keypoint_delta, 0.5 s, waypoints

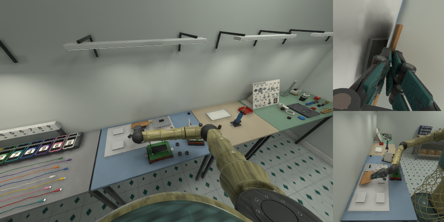R -257 748 678, -25 48 84, -14 -88 46, 5. Base. Camera 830, 0 64 77, 100 0 0

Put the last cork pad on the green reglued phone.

R521467452491422533496425517 B500500500
